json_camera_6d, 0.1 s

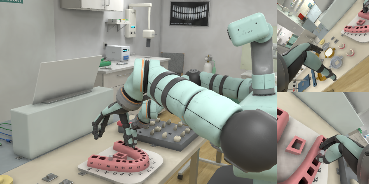R -32 223 1236, -4 98 20, -63 -18 76, 24, tips 12 21 104, 20 58 105, 5 58 105. L -63 120 751, -2 97 23, 86 14 -50, 81, tips 13 10 103, 18 -89 104, 3 -90 105. Base. Camera 556, 2 -97 -23
{"right": {"position": [-0.032, 0.223, 1.236], "rotation": [-0.776, 0.099, -0.623, -0.630, -0.182, 0.755], "gripper": 0.024, "thumb": [0.012, 0.021, 0.104], "index": [0.020, 0.058, 0.105], "middle": [0.005, 0.058, 0.105]}, "left": {"position": [-0.063, 0.120, 0.751], "rotation": [0.516, -0.185, 0.837, 0.857, 0.138, -0.497], "gripper": 0.081, "thumb": [0.013, 0.010, 0.103], "index": [0.018, -0.089, 0.104], "middle": [0.003, -0.090, 0.105]}, "base": [0.000, 0.000, 0.000]}

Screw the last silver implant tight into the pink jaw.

{"right": {"position": [-0.031, 0.223, 1.238], "rotation": [-0.401, 0.169, -0.900, -0.915, -0.118, 0.386], "gripper": 0.024, "thumb": [0.013, 0.021, 0.105], "index": [0.020, 0.058, 0.105], "middle": [0.005, 0.058, 0.105]}, "left": {"position": [-0.062, 0.119, 0.752], "rotation": [0.516, -0.184, 0.837, 0.857, 0.138, -0.497], "gripper": 0.081, "thumb": [0.013, 0.010, 0.103], "index": [0.018, -0.089, 0.104], "middle": [0.003, -0.090, 0.105]}, "base": [0.000, 0.000, 0.000]}
